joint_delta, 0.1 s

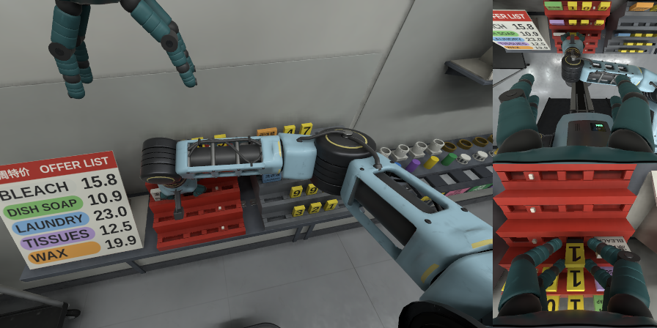R joints 77 3 -88 86 54 -87 -7, 492 79 968, 39 0 -92, 0 100 0, 35, tips 18 -26 131, 19 26 131, -19 22 132, -19 -22 132. L joints 153 15 -123 78 -30 97 -42, 418 70 1319, 0 0 -100, 0 -100 0, 112, tips 19 66 131, 19 -66 131, -19 -66 131, -19 66 131. Torso joints 753. Base. Head -11 49. Camera 131 -15 1451, 65 -13 -75, -20 -98 0

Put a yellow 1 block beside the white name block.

R494498495495494507501501t500500500i500500500m500486496r500514496 B500500500 E500499
